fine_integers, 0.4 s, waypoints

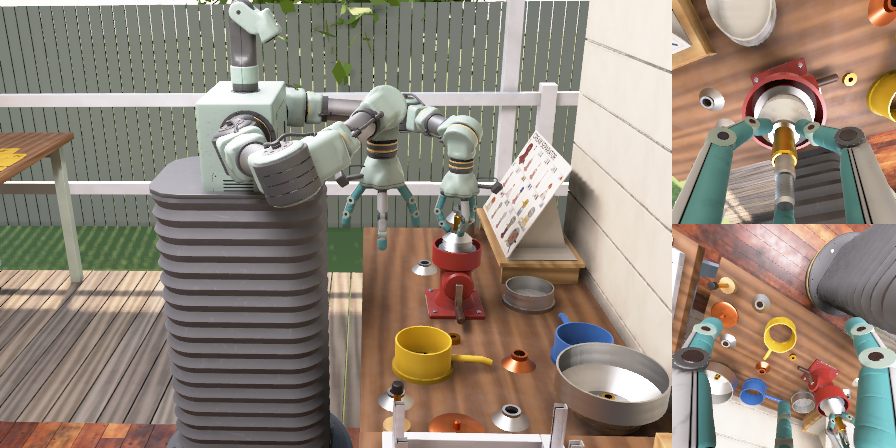R 338 -332 351, 0 0 -100, 0 100 0, 142, tips 0 -82 147, 71 41 147, -71 41 147. L 537 -2 220, 0 0 -100, 20 -98 0, 30, tips 0 23 146, 20 -11 147, -19 -11 146. Base. Camera 301 -1629 861, -4 93 -36, 100 4 -1
33796,-33221,35071,19,31383,8,14210,0,-8182,14668,7069,4081,14674,-7071,4080,14674,53720,-165,21953,-31233,-3164,19,2985,0,2302,14622,2040,-1127,14673,-1949,-1113,14642,0,0,0

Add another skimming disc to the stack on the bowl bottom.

33791,-33222,35072,20,31385,10,14210,0,-8180,14669,7067,4080,14675,-7068,4079,14675,53740,-160,25771,-31240,-3171,27,4208,0,3235,14633,2786,-1585,14685,-2743,-1570,14655,3,4,2
